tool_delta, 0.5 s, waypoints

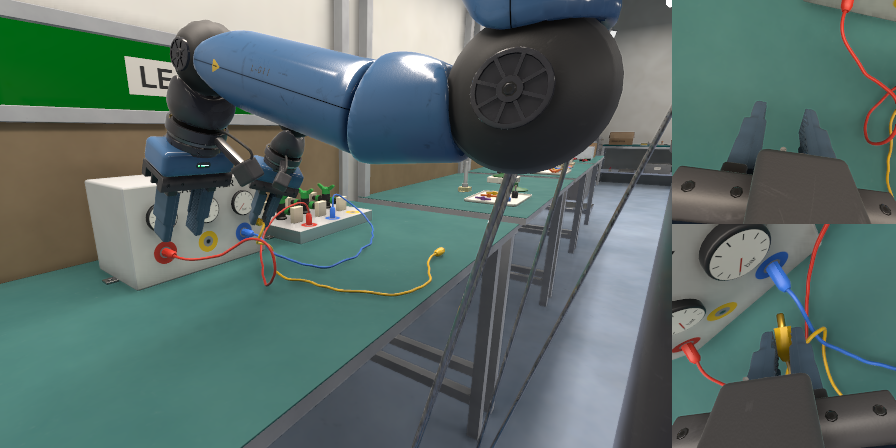R -157 169 719, -40 89 23, 86 28 42, 15. L -216 124 479, -35 90 25, 62 3 78, 34. Base. Camera 1078, 0 25 97, 100 1 0

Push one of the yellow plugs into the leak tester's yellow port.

R466450543515497462485 L500500500 B500500500
